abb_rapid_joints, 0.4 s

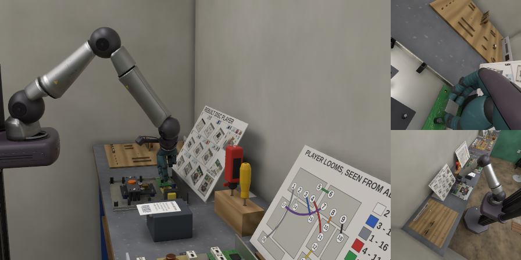R joints 20 52 7 93 43 49 -138, 530 -11 855, 8 -1 -100, 3 100 -1, 20, tips 15 27 124, 24 62 125, 6 62 125, -10 42 56, -22 42 50. Torso joints 718. Base. Camera 216 -1545 1368, 27 94 -21, 96 -27 1
MoveAbsJ [20.3,52.2,7.3,92.6,42.5,49.4,-137.7], vmax, fine, tool0;
g_MoveTo 20.1;
Set_thumb [15.0,27.2,124.2];
Set_index [23.9,62.3,125.1];
Set_middle [5.9,62.2,124.9];
Set_ring [-9.8,42.4,55.8];
Set_little [-21.8,41.7,50.5];
Set_torso [718.4];
Set_base [0.0,0.0,0.0];

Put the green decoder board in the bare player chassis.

MoveAbsJ [20.3,52.2,7.3,92.6,42.5,49.3,-137.7], vmax, fine, tool0;
g_MoveTo 35.4;
Set_thumb [15.1,19.5,124.3];
Set_index [23.9,72.4,125.0];
Set_middle [5.8,71.6,125.0];
Set_ring [-9.8,42.4,58.8];
Set_little [-21.8,40.7,53.5];
